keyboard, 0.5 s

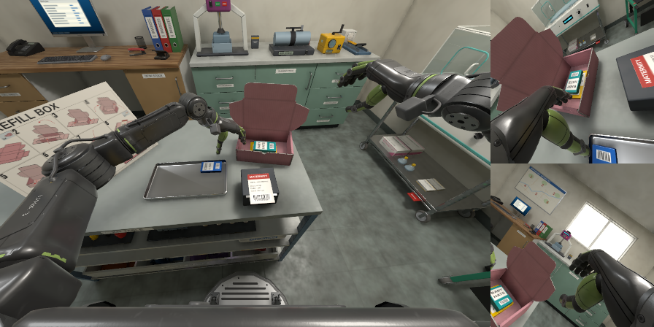R 265 203 412, -22 76 61, -25 -65 72, 52, tips 15 13 124, 21 81 125, 4 80 125, -12 81 122, -28 83 109. L -56 443 479, -1 100 -1, -85 -1 -53, 96, tips 15 10 123, 21 -104 125, 4 -104 125, -12 -105 121, -27 -102 104. Base. Head 0 49. Camera 1385, 0 75 66, 100 0 0

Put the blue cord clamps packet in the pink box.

R> x1 L> a60 f3 s27 e20
